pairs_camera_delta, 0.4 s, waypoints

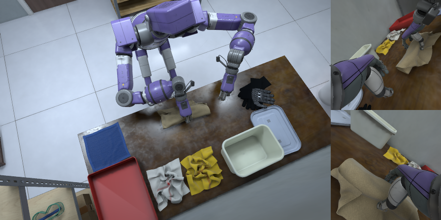R 117 28 1243, 1 37 93, 33 88 -36, 57, tips 15 8 124, 24 80 125, 7 80 125, -10 43 56. L 316 -95 1207, -1 43 90, 19 -89 42, 45, tips 15 -17 124, 24 -77 126, 7 -76 126, -10 -40 66. Base. Camera 1200, 0 -35 -94

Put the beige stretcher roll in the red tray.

R: position x=+0 y=-9 z=-24 rotation rx=-2.8 ry=+0.8 rz=-0.3 grip=-34 thumb thumb_x=+2 thumb_y=+29 thumb_z=-5 index index_x=-2 index_y=-20 index_z=-3 middle middle_x=+0 middle_y=-16 middle_z=-3 ring ring_x=+0 ring_y=+0 ring_z=+0 | L: position x=+0 y=+0 z=+0 thumb thumb_x=+0 thumb_y=+0 thumb_z=+0 index index_x=+0 index_y=+0 index_z=+0 middle middle_x=+0 middle_y=+0 middle_z=+0 ring ring_x=+0 ring_y=+0 ring_z=+1 | base forward=+0 left=+0 turn_left=+0.0
